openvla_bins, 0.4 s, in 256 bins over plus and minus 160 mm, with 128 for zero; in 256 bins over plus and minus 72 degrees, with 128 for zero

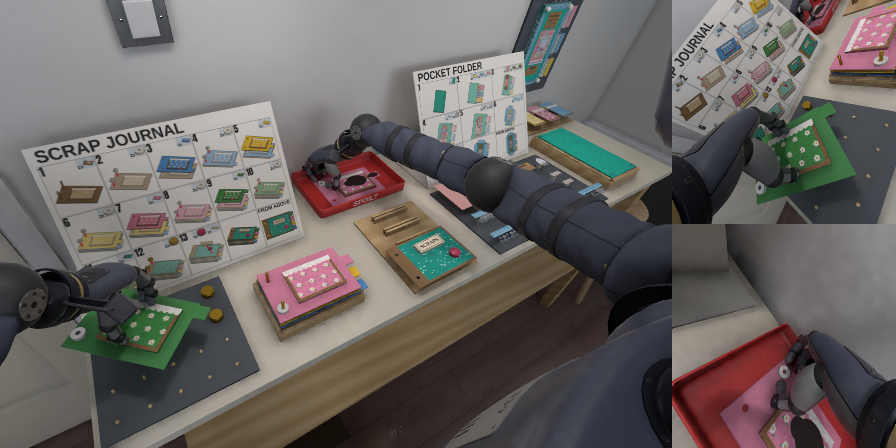R -39 -104 965, -6 72 69, -83 -42 37, 18, tips 17 24 107, 17 70 108, 6 44 74, -10 40 66, -22 39 59. L -311 144 555, -5 72 69, -8 69 -72, 57, tips 14 -11 125, 24 -81 126, 7 -85 125, -10 -43 56, -22 -41 51. Base. Camera 598, 6 -72 -69

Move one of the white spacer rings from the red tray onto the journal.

128 128 128 128 128 128 27 129 132 128 129 123 128 128 128 128 128 128 128 128 128 128 128 128 128 128 128 128 112 128 128 128 128 128 128 128 128 128 128 128 128 128 128 128 128 128 128
